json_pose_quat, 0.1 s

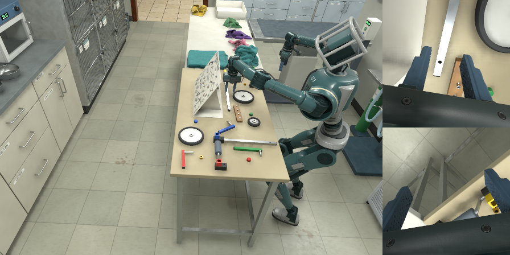R 362 -302 995, -1 1 -100, 2 100 1, 95. L 579 93 925, 0 0 -100, -87 -50 0, 39. Base. Camera 42 1506 1882, 38 -65 -66, -85 -53 4
{"right": {"position": [0.362, -0.302, 0.995], "rotation": [0.003, -0.011, -1.000, -0.003], "gripper": 0.095}, "left": {"position": [0.579, 0.093, 0.925], "rotation": [0.000, 0.866, -0.500, -0.001], "gripper": 0.039}, "base": [0.000, 0.000, 0.000]}

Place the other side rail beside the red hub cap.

{"right": {"position": [0.362, -0.301, 0.995], "rotation": [0.002, -0.011, -1.000, -0.003]}, "left": {"position": [0.578, 0.093, 0.925], "rotation": [0.000, 0.866, -0.500, 0.000]}, "base": [0.008, -0.011, 0.000]}
